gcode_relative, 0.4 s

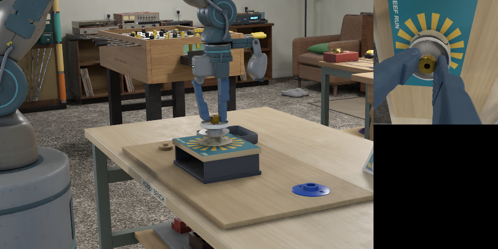R 543 -13 145, 0 -1 -100, 98 -20 0, 25. Camera -70 -1352 460, 36 91 -22, 93 -37 -4

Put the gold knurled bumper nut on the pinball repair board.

G91 G1 X-3.1 Y9.3 Z0.3 A0.5 B0.1 C48.6 S0.0
